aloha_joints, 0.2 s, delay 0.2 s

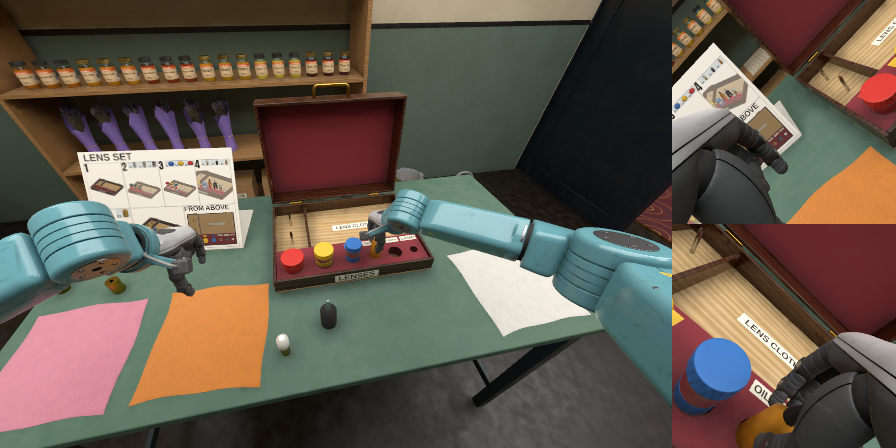R joints 73 31 -84 80 -139 57 -122, 606 -157 86, 1 0 -100, 100 7 1, 23, tips 15 27 124, 21 65 125, 4 65 125. L joints 57 57 -55 130 43 -87 62, 450 231 202, 0 0 -100, -100 0 0, 38, tips 15 -10 124, 15 -83 125, 6 -44 74. Torso joints 373. Base. Head -5 42. Camera 130 -7 596, 74 -6 -67, -9 -100 0
[1.002, 0.994, -0.953, 2.266, 0.758, -1.523, 1.077, 0.40, 0.015, -0.010, 0.124, 0.015, -0.083, 0.125, 0.006, -0.044, 0.074, 1.266, 0.537, -1.473, 1.399, -2.426, 1.003, -2.136, 0.24, 0.015, 0.027, 0.124, 0.021, 0.065, 0.125, 0.004, 0.065, 0.125, 0.373, 0.000, 0.000, 0.000, -0.086, 0.734]

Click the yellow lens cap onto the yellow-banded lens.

[1.002, 0.994, -0.953, 2.266, 0.758, -1.523, 1.077, 0.40, 0.015, -0.011, 0.124, 0.015, -0.083, 0.125, 0.006, -0.044, 0.074, 1.249, 0.528, -1.480, 1.376, -2.442, 0.980, -2.132, 0.09, 0.015, 0.034, 0.123, 0.021, 0.061, 0.124, 0.004, 0.061, 0.124, 0.373, 0.000, 0.000, 0.000, -0.084, 0.733]
